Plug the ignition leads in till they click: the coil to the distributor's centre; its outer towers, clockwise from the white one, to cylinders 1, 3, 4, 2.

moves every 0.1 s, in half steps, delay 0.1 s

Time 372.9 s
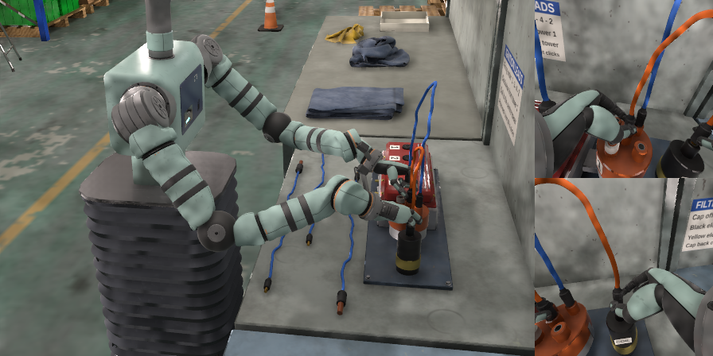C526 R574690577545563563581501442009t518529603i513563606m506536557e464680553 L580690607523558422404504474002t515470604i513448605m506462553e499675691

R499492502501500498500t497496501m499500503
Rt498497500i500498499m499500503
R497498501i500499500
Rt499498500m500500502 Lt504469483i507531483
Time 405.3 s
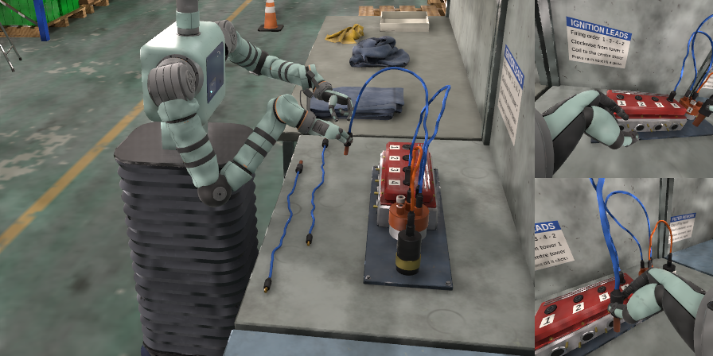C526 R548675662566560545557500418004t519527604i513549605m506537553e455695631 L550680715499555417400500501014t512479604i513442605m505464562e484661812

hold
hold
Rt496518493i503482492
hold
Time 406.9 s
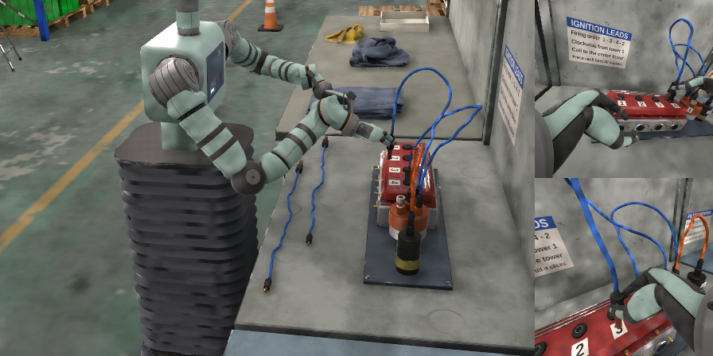C526 R579677658566560545557500418004t517526604i514549605m506537553e480680619 L550680716499555417400500501014t512479604i513442605m505464562e484661813

R540512500t500519493
R526508502
R511502501
R501498498
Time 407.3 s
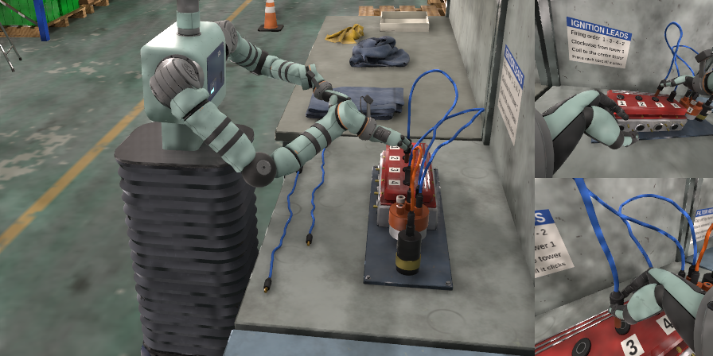C526 R589680658566560545557500418005t517526604i514550605m506537553e486676621 L550680716499555417400500501014t512479604i513442605m505464562e484661813

hold
L498496499
Rt499519493i502480492
hold
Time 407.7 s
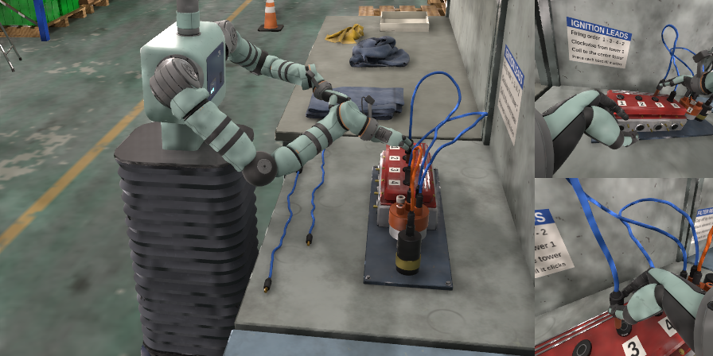C526 R590680658566560545557500418006t517525604i514551606m506537553e486676621 L550680716499555417400500501014t512479604i513442605m505464562e484661813

hold
Rt502520493i496478490
Rt506519493i494478489
Rt509519493
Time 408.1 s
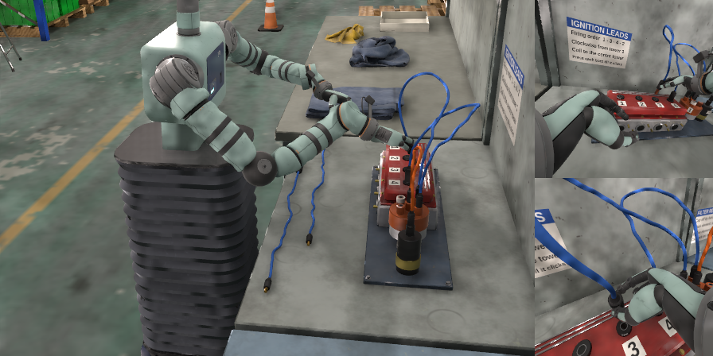C526 R590680658566560545557500418006t510526604i522551606m506537553e486676621 L550680716499555417400500501014t512479604i513442605m505464562e484660813

Rt510520493i501479491
Ri501481492
hold
Rt499523492i503482493
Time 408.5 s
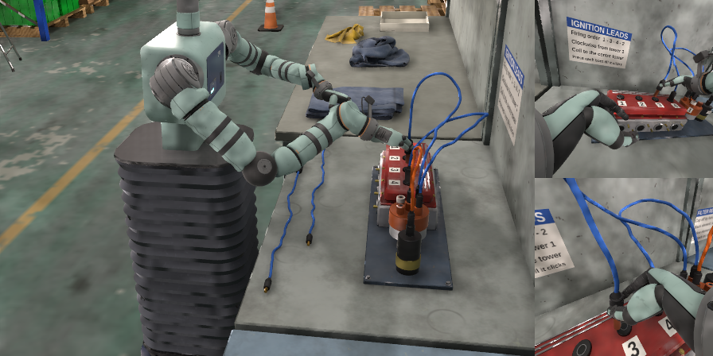C526 R590680658566560545557500418008t519523605i513550605m506537553e486676621 L550680716499555417400500501014t512479604i513442605m505464562e484660813

hold
hold
Rt497521492i504481492
hold
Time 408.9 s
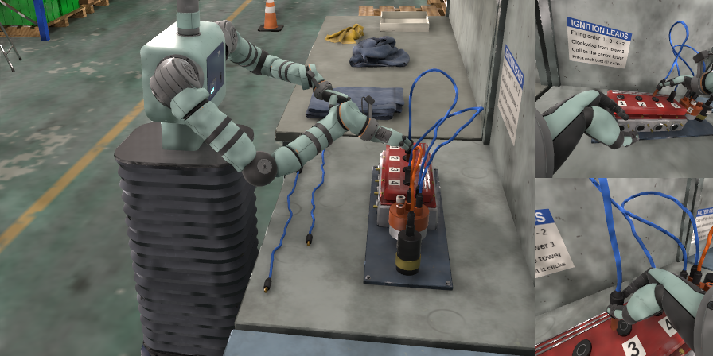C526 R590680658566560545557500418008t519524605i513551606m506537553e486676621 L550680716499555417400500501014t512479604i513442605m505464562e484660813

hold
Rt499520493i499478490
hold
Rt506520493
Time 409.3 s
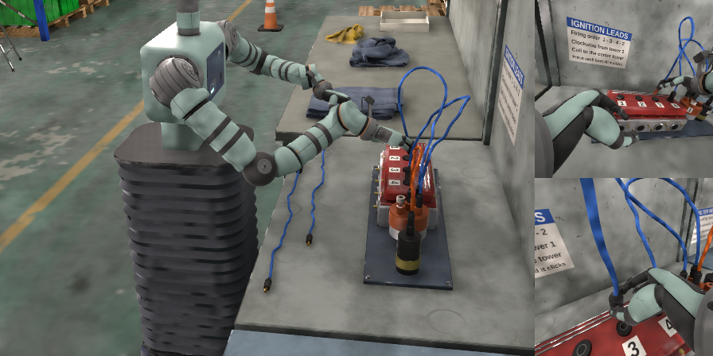C526 R590680658566560545557500418007t512524604i517552606m506537553e486676621 L550680716499555417400500501014t512479604i513442605m505464562e484660813

Ri502480492
hold
hold
Rt500522492
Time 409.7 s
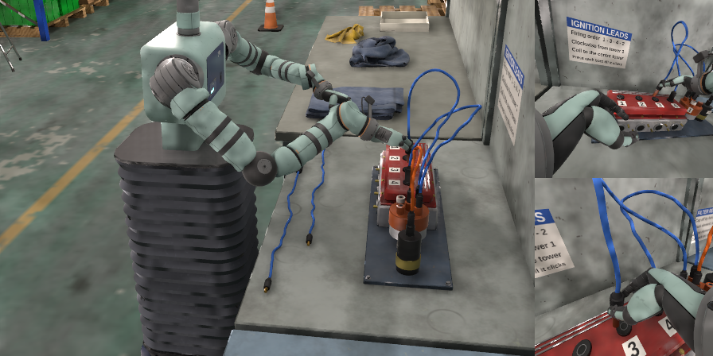C526 R590680658566560545557500418008t517524605i515551606m506537553e486676621 L550680716499555417400500501014t512479604i513442605m505464562e484660813

hold
hold
hold
hold
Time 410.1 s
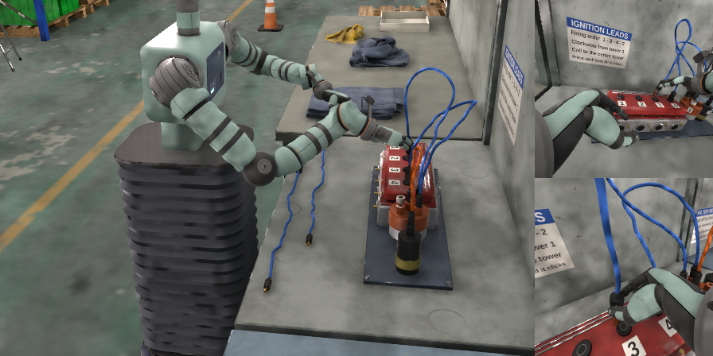C526 R590680658566560545557500418008t516524604i515552606m506537553e486676621 L550680716499555417400500501014t512479604i513442605m505464562e484660813

hold
hold
hold
hold
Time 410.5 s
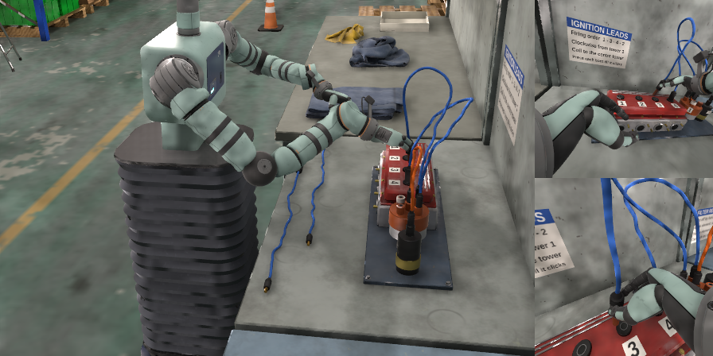C526 R590680658566560545557500418008t516524604i515552606m506537553e486676621 L550680716499555417400500501014t512479604i513442605m505464562e484660813

hold
hold
hold
hold
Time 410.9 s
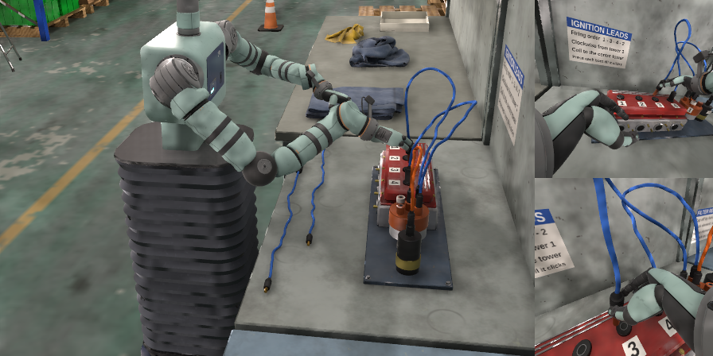C526 R590680658566560545557500418008t516524604i515552606m506537553e486676621 L550680716499555417400500501014t512479604i513442605m505464562e484660813

R490502488
R486506479
R488506483
R495504493
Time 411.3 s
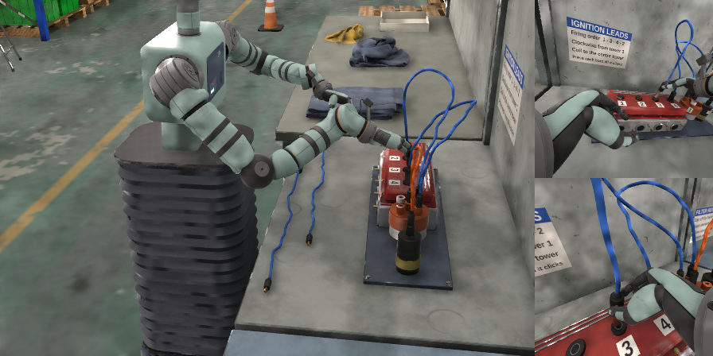C526 R588682656566560545557500418008t516524604i515552606m506537553e484677619 L550680716499555417400500501014t512479604i513442605m505464562e484660813

R498504499
R498504499
R498504499
R498504499
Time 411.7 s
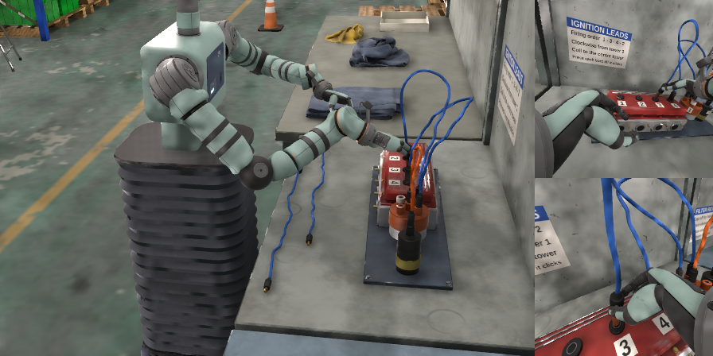C526 R588683656566560545557500418008t516524604i515552606m506537553e483677619 L550680716499555417400500501014t512479604i513442605m505464562e484660813

R499502502496500504500
R501500503491500509500
R505500507487500513500e523480512
R509500509483500516500
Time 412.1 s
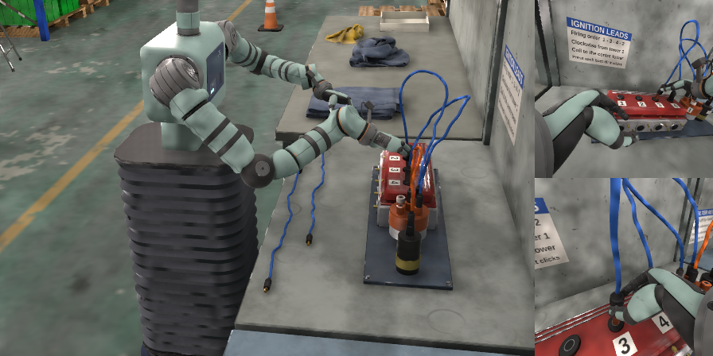C526 R589685656563565542557498418008t516524604i515552606m506537553e485677620 L550680716499555417400500501014t512479604i513442605m505464562e484660813

R504498506487500512500
hold
hold
hold
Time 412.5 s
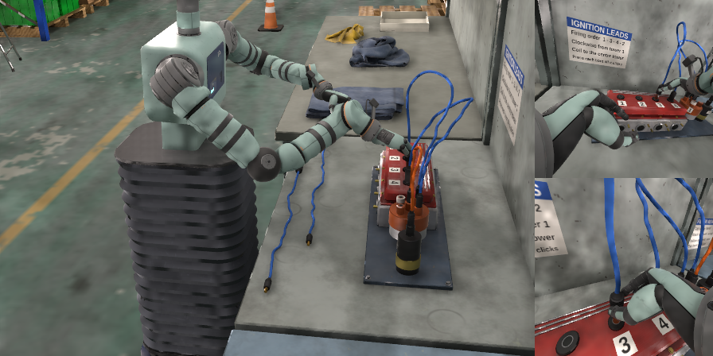C526 R590685657558572537557496418008t516524604i515552606m506537553e488673623 L550680716499555417400500501014t512479604i513442605m505464562e484660813

hold
hold
hold
hold
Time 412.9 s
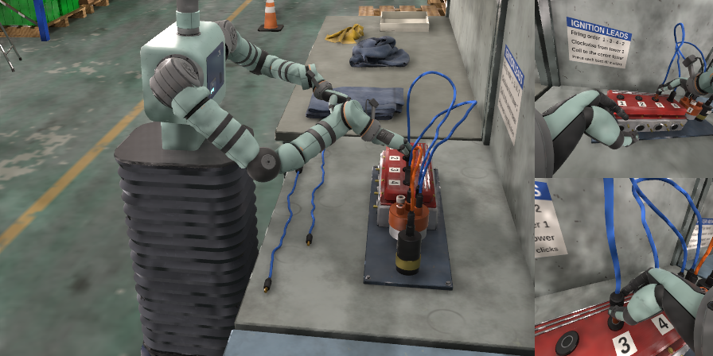C526 R589685657558572537557496418008t516524604i515552606m506537553e488673623 L550680716499555417400500501014t512479604i513442605m505464562e484660813

hold
hold
hold
R502500501498500504500t503530486i504471484
R503504504496500509500t503536482i505465479e518482500
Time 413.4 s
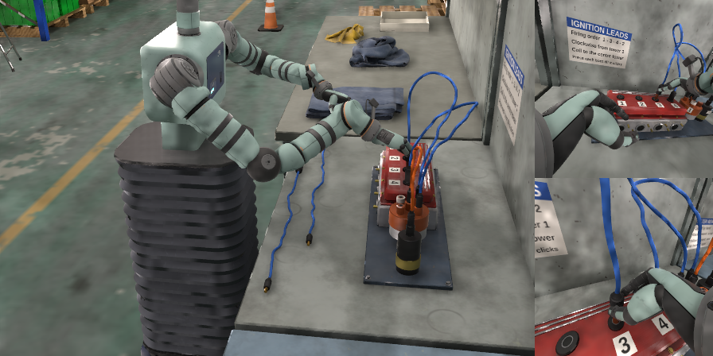C526 R589685657559572537557496418008t516524604i515552606m506537553e488673623 L550680716499555417400500501014t512479604i513442605m505464562e484660813

R501508503t503537481i506464478e514482494
R499514502t504537480e506492492
R496522503e502498496
R497528501e497504501
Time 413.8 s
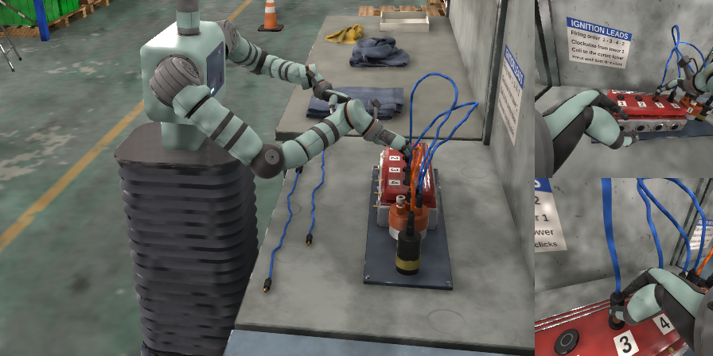C526 R590687658556575535557496418007t516524604i513551606m506537553e491671622 L550680716499555417400500501014t512479604i513442605m505464562e484660813

R497526501
R497532501t502536481 L498498499
R501528503
R501522503
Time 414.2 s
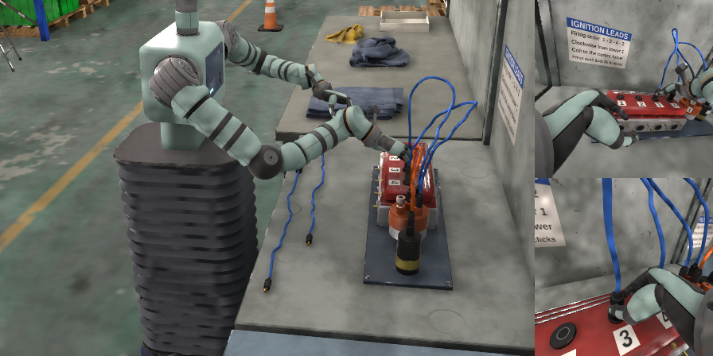C526 R590692658556575535557496418007t517525604i513551606m506537553e490672622 L550680716499555417400500501014t512479604i513442605m505464562e484660813

R499520502
R499520502
R501520503
hold
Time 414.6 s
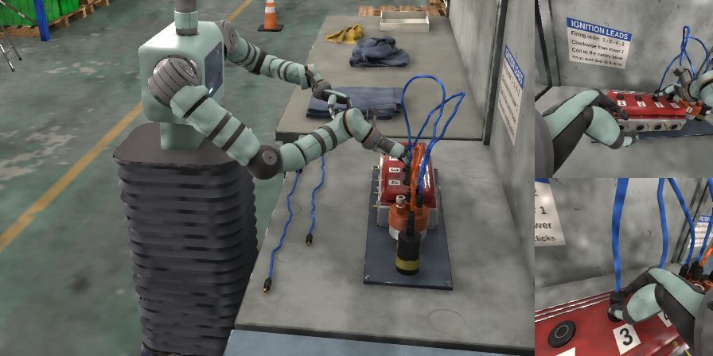C526 R590692658557574535557496418007t518525604i514551606m506537553e490672622 L549680716499555417400500501014t512479604i513442605m505464562e484660813

hold
hold
hold
hold
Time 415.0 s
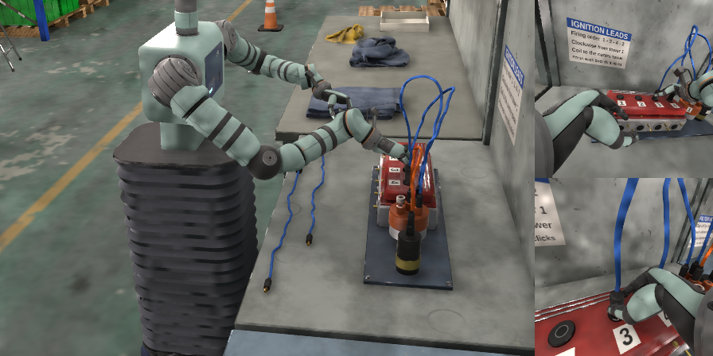C526 R590692658557574535557496418007t518525604i514551606m506537553e490672622 L549680716499555417400500501014t512479604i513442605m505464562e484660813

hold
hold
hold
hold
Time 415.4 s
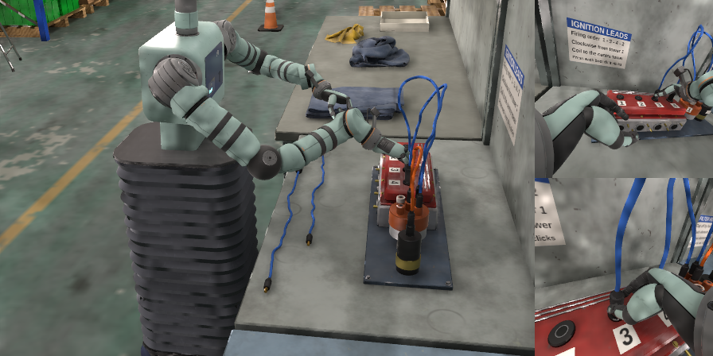C526 R590692658557574535557496418007t518525604i514551606m506537553e490672622 L549679716499555417400500501014t512479604i513442605m505464562e484660813

hold
hold
hold
hold
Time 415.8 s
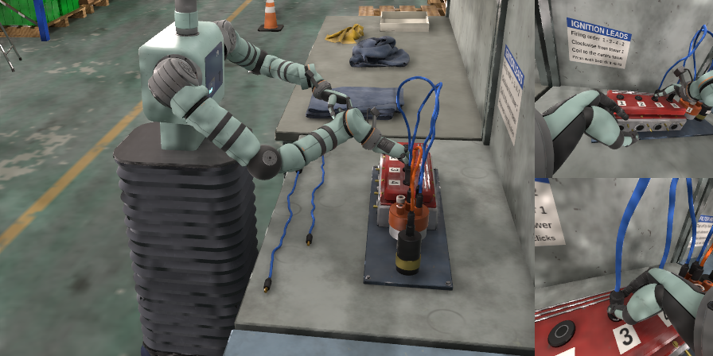C526 R590692658557574535557496418007t518525604i514551606m506537553e490672622 L549679716499555417400500501014t512479604i513442605m505464562e484660813

hold
R501512503
R500504500501500503500
R500498500502500501500
R498492499
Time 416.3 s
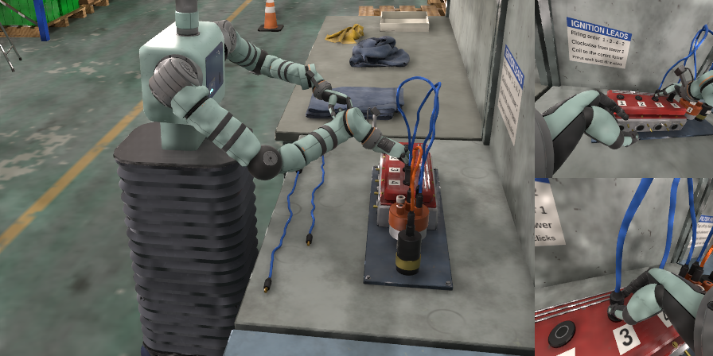C526 R590692658556574536557496418007t517525604i513551606m506537553e490672622 L550680716499555417400500501014t512479604i513442605m505464562e484660813

R496492500500500500500
hold
hold
Rt501520493i504479492
Rt501500500i500499500
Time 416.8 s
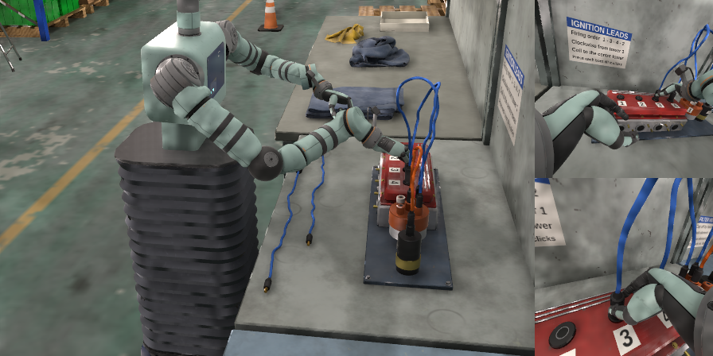C526 R590692658557575535557496418007t516525604i513552606m506537553e489672622 L550680716499555417400500501014t512479604i513442605m505464562e484660813

Rt500499500i500501500
Rt500498500i500501500
Ri500501499
Rt500498499i500501499
Rt499494500i500507499m500499504
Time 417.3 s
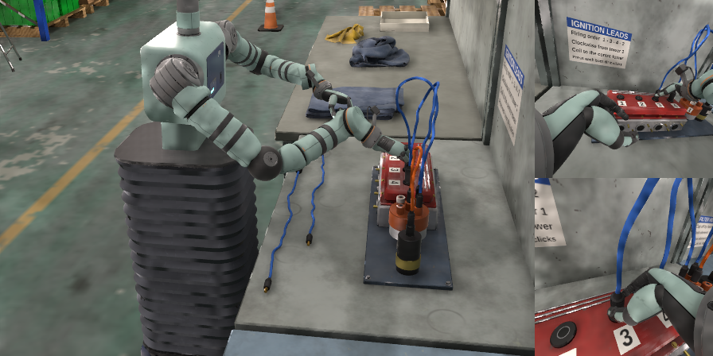C526 R590691658556575535557496418011t516522604i512555606m506537553e489672622 L550680716499555417400500501014t512479604i513442605m505464562e484660813

Rt498495500i500508499
Ri500505500m500500506
Rt498499500i500501500m500500505
R492490494t498500500m500500505 L489502499
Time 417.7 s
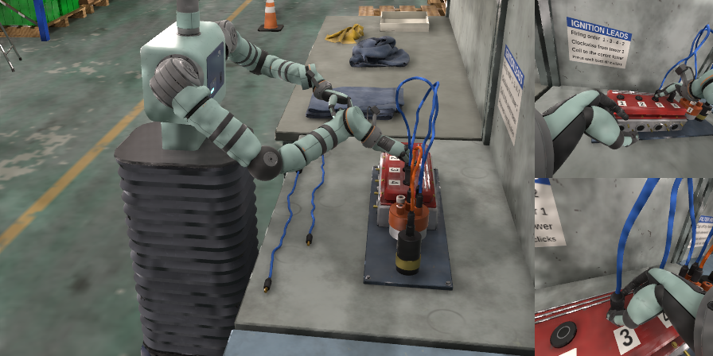C526 R590691658556575536557496418019t514517604i512562605m506537558e489672622 L550680716499555417400500501014t512479604i513442605m505464562e484660813

R480476486 L476512504
R463466475e481510470 L466518505505500498500
R446462464m500500501 L462518504514500498500
R431468454496498503500 L463516502521502497500
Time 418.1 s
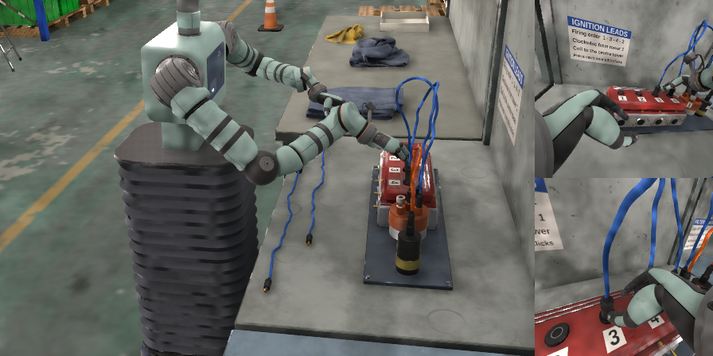C526 R585686654557574536557496418019t513517604i512561605m506536561e487674618 L545683717500558418400501501014t512479604i513442605m505464562e480662814

R420480445490494506500 L466514501528504498500
R415490437483490512500t500503500i500497500e448514443 L470514501532502498500t501505500i500496500
R415496437476488517500t501512498i502488498m500500499e451506442 L475512501533502496500
R418498441472486520500t500504500i501496500m499500500e454502448 L476510499532502498500
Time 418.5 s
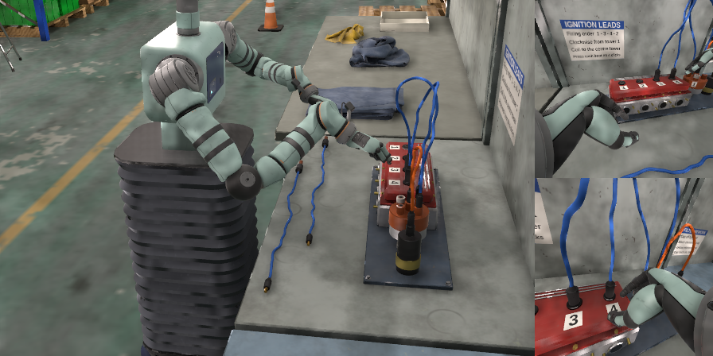C526 R567683642550581531562492422017t513519604i513560605m506536562e476678608 L538687718500574433400502503016t513481604i513440605m505464562e480662814

R423498444472486520500t500499500i500502500e459498453 L475508501532502498500t500502500i500498500
R428498448472486520500m500500501e462494456 L475508501532504498500
R431500450470486521500e463490457 L476510499532504498500
R435502452470486521500 L479510498533502496500
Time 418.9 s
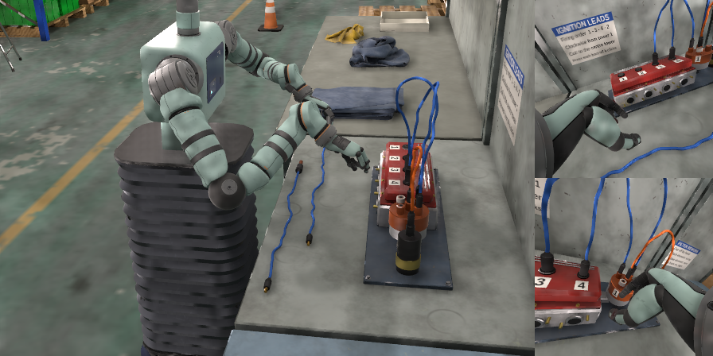C526 R551683630535592517571485431014t513521604i513559605m505536562e466678597 L533690719500588452400503505021t513484604i513438605m505463562e484662812

R437506453471484521500 L479508498533502496500
R439508452471484521500 L478508500532502498500
R442512451471486521500 L478510500532502498500
R444514452472486520500 L478510500533502496500
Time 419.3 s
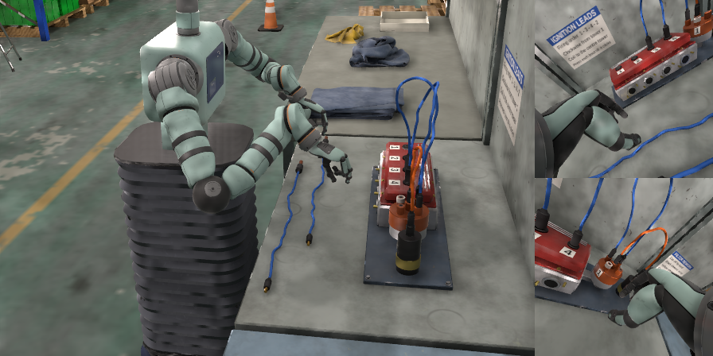C526 R535686617518598497582483445015t513520604i513560605m506536562e455675586 L528694719502598478400503508021t513484604i513438605m505463562e492667804

R445516453472486520500e459470457 L479510501532502498500
R445518453472486520500 L479510501532504498500
R445520450472486520500 L479512501533504496500
R445522450470486519500 L478514500533502496500
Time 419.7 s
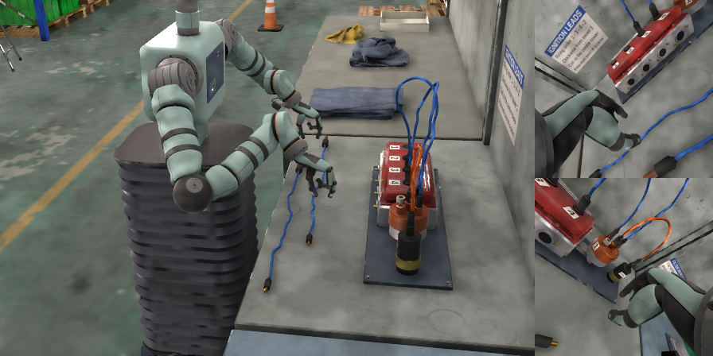C526 R525689607507598480589484457015t513520604i513560605m506536562e448670579 L525696720503600499401503511021t513484604i513438605m505463562e495671797

R443522449470486519500 L478514500533502496500e493542447
R442522446472488520500 L479514501532502498500e481546448
R439522447472486520500 L482516500531502496500e449562441
R435526443472486520500 L480518499531502496500e414574435
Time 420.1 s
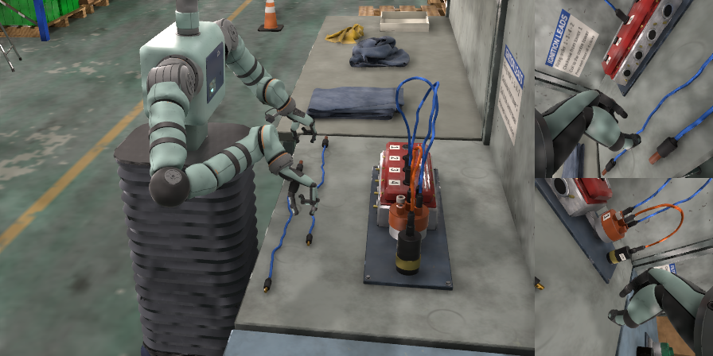C526 R512695594497591459595489469015t513520604i513560605m506536562e436661571 L520700721505597523401502513021t513484604i513438605m505463562e493680786

R430528438472486520500 L479522503533502496500e409564436
R430530438475488519500 L480524504533502496500e430540452
R435538443479490514500 L483526503530502497500e456524467
R449544454484494510500 L488528501526502497500e475512479
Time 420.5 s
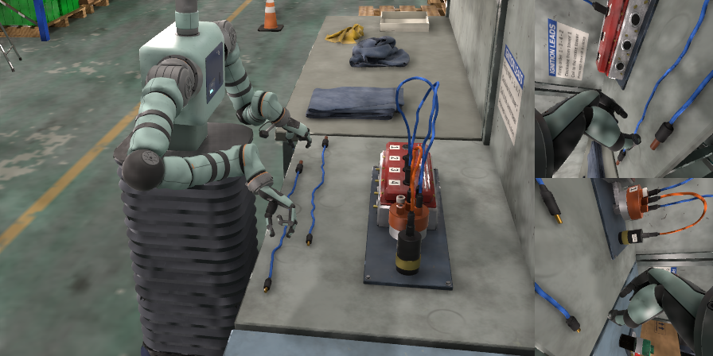C526 R497702580490580441598498481015t513520604i513560605m506536562e425647565 L516705721508589546401501515021t513484604i513438605m505463562e476693773

R468550470 L493530501521502497500e486506488
R482546487 L496528503513502497500e495502497
R493536496 L498526504504500500500e501498507
R499522502 L498520504e504498506
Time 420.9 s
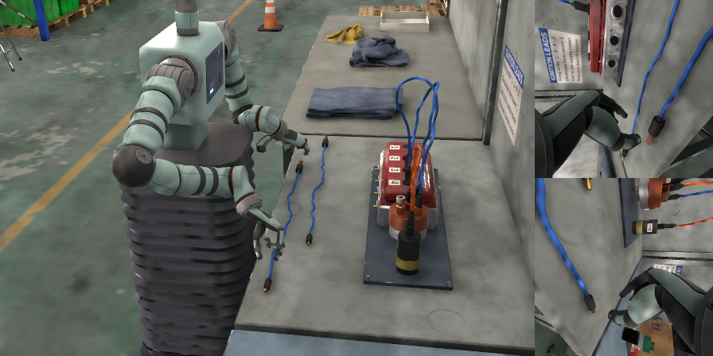C526 R490713574489577437598500483015t513520604i513560605m506536562e419644565 L515712721510581557401500517021t513484604i513438605m505463562e472695770

L499508502e503498504
R498500504
hold
hold
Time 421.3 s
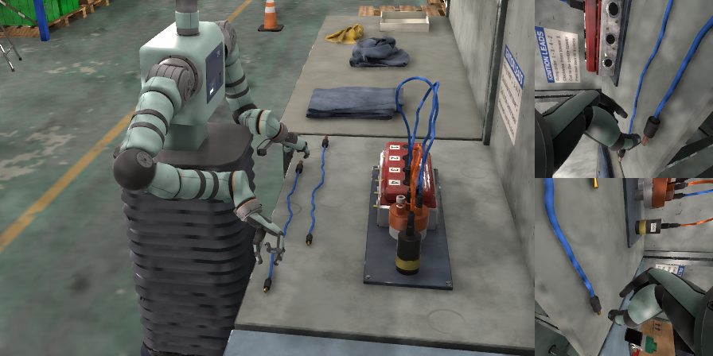C526 R490715574489577437598500483015t513520604i513560605m506536562e419646565 L515714721509582557401500516021t513484604i513438605m505463562e472695771

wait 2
R499496502500498500500
R500494504 L500496504
R502494505500500500500 L499496506
R500496504
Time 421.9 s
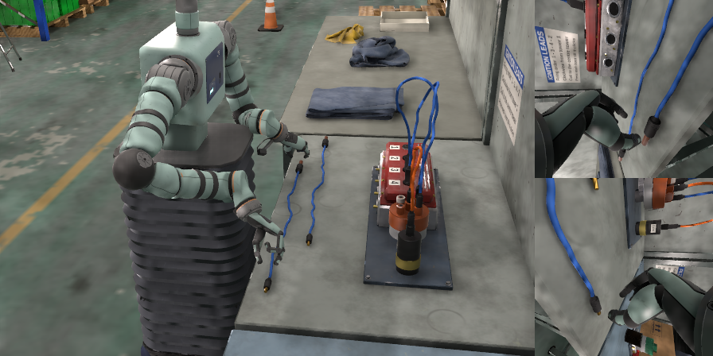C526 R490715574489577437599500483015t513520604i513560605m506536562e419646565 L515713722509582557401500516021t513484604i513438605m505463562e472694771

hold
L499498502
R499498502 L499500502
R499510502 L499512502
R499524502 L499526502e501498507
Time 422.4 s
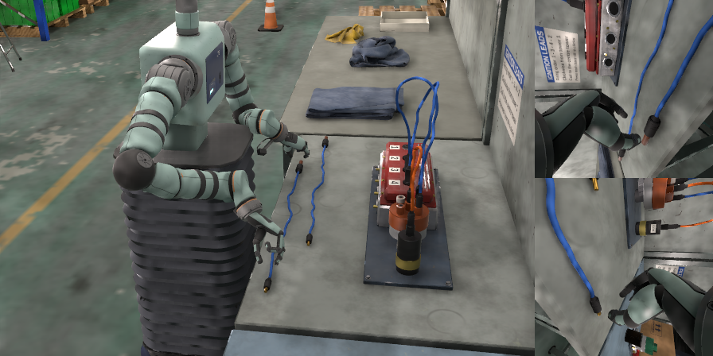C526 R491715574489577437599500483015t513520604i513560605m506536562e419647565 L515714722509582557401500516021t513484604i513438605m505463562e472694771

R497534496 L499538506
R496540491 L501544512
R494534486 L503538517
R495524484 L503528517
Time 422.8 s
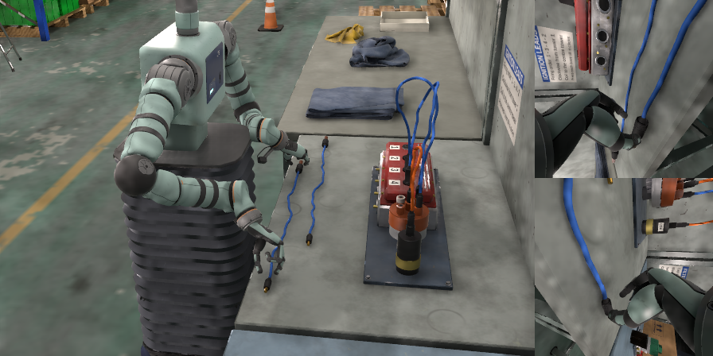C526 R490724573489577437599500483015t513520604i513560605m506536562e419651567 L515723723509581557401500516021t513484604i513438605m505463562e475693776

R496514489 L502516514
R498506495 L500508509
R499502497e505498498 L499502506
Re505498498
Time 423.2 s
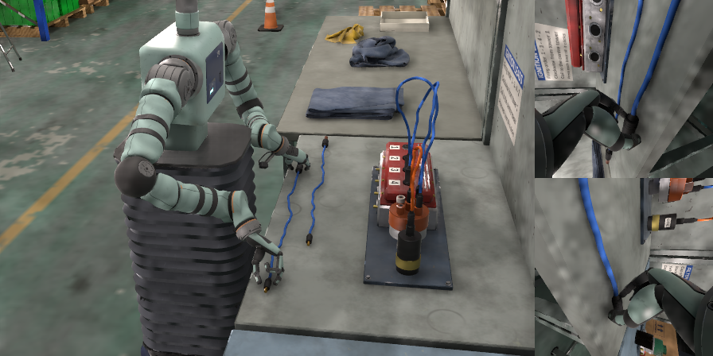C526 R490727570489577437599500483015t513520604i513560605m506536562e419652567 L516727726509582557401500516021t513484604i513438605m505463562e476692778

L499498502
Rt500501500i500499500 Lt500497500i500502500
Rt500504500i500496500 Lt500495500i500504500
Lt500495500i500504500
Rt500504500i500496500 Lt500495500i500504500
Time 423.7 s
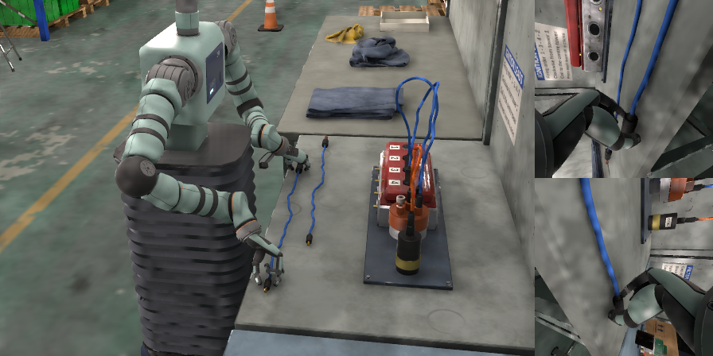C526 R490727570489577437599500483014t513521604i513559605m506536562e420651567 L516727726509582557401500516018t513482604i513439605m505463562e476691778

Rt500503500i500496500 Lt500496500i500505500
Rt500503500i500496500 Lt500496500
Rt500503500i500496500 Lt500496500i500505500
Rt500503500i500496500 Li500505500
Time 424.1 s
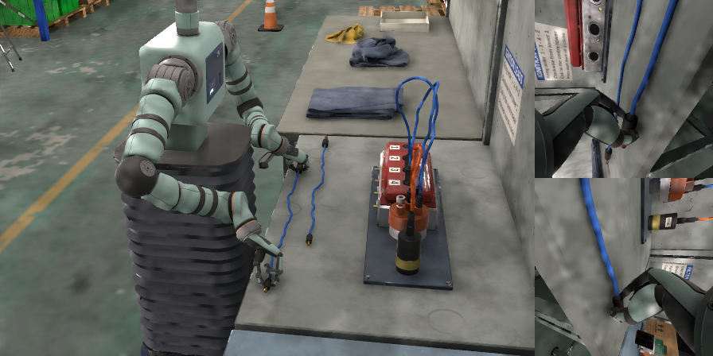C526 R490727570489577437599500483007t513525604i513554605m506536562e420651567 L516727726509582557401500516011t513477604i513444605m505463562e476691778

Rt500503500 Lt500497499i500504499
Rt500501500 Lt500491497i501509497m500500498
Rt500506498i501493497m500500499 Lt501486495i502514495m500500497
Rt501512496i502487495m500500497
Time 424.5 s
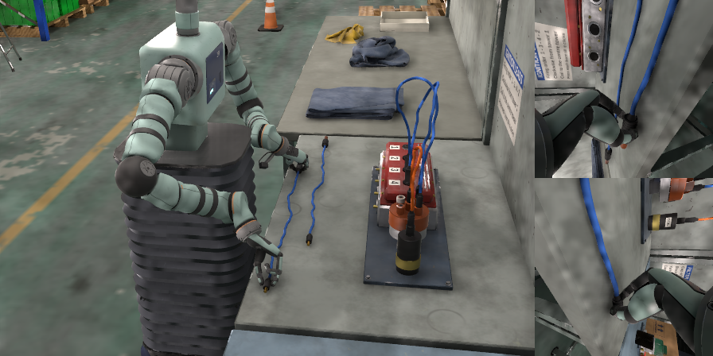C526 R490727570489577437599500483005t513526604i513552606m506536562e420651567 L516727726509582557401500516008t513475604i513447605m505463561e476691778

Rt501514495i502486495 Lt501486496i502513496m500500497
Rm500500497 Li502513496
Rm500500497 Lm500500497
hold
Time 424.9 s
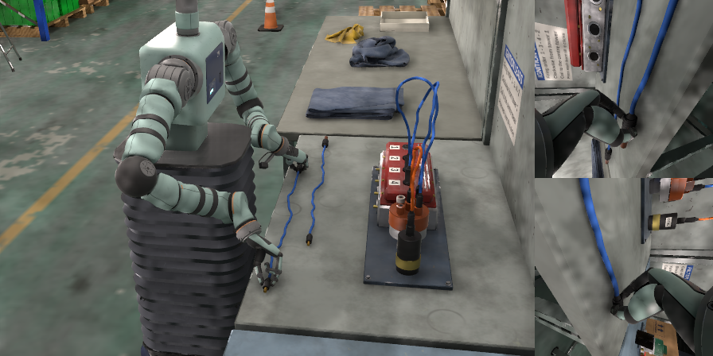C526 R490728570489577437599500483003t513528604i513550605m506537559e420651567 L516727726509582557401500516005t513473604i513448605m505463558e476691778

Rm500500497
R499494502 L499496502m500500498
R497488501507502499500 L499480502493500501500
R501482498517502497500m500500498 L501458503483500503500
R521478495524500496500 L520438501476500504500m500500498e516484521
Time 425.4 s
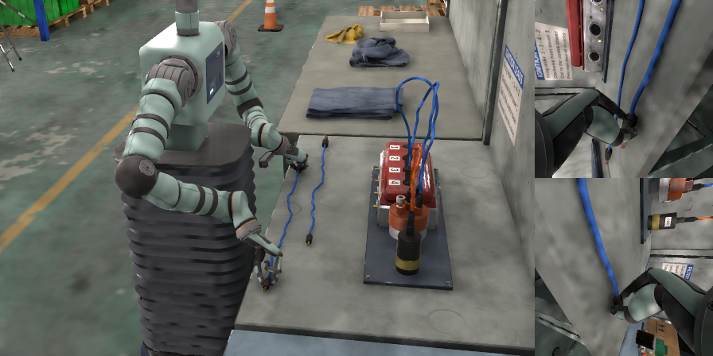C526 R489726570489580440598500482003t513528604i513551605m506537556e419648566 L516724726509584554401500516005t513473604i513448605m505463555e475691780

R542478492530500495500 L544426497471500504500e533480519
R556476490532500494500m500501498 L558418496469500504500e537482512
R563474491532500494500 L562414493469500504500e538484505
R563462491532500494500 L562414493469500504500e539484497
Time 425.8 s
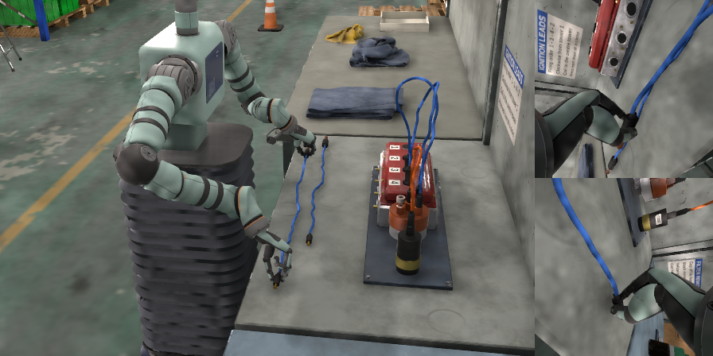C526 R497723569492590457598500482003t513528604i513551605m506537554e423642563 L524711724506593537401500516005t513473604i513448605m505463553e481688782

R560450492532500494500 L559418494468500506500e540482496
R559438494532500494500 L559422494466500505500
R560426492532500494500 L561428495467500504500
R558418491532500494500 L561442495467500504500
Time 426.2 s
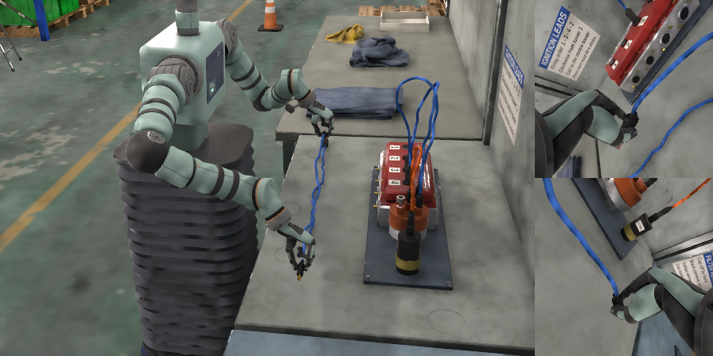C526 R512714567496598480598501482004t513528604i513551605m506538553e429633561 L538693721501599512401499516005t513473604i513448605m505463553e490684782

R557414493532500494500 L559454494467500504500
R553416497535500493500 L555466494467500504500
R544418502535500493500 L548474493466500505500
R524426510534500495500 L531482496466500505500
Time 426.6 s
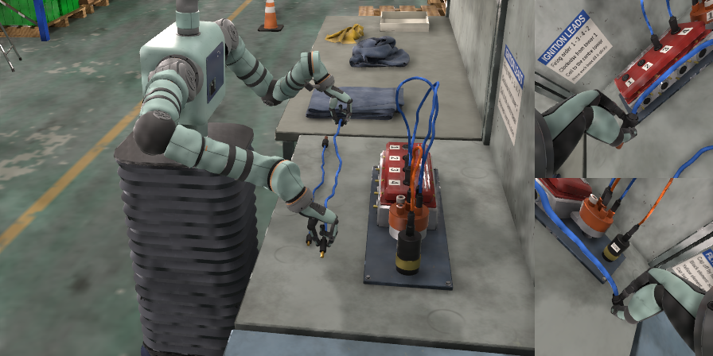C526 R525696566500600505598501483004t513528604i513551605m506538553e435622560 L551683719498599488401500517005t513473604i513448605m505463553e496679782

R508440520534500495500 L514488498467500504500
R503454530535500493500 L503494499467500504500
R503466539535500493500 L497498496466500505500
R504482545534500495500 L496500494466500505500
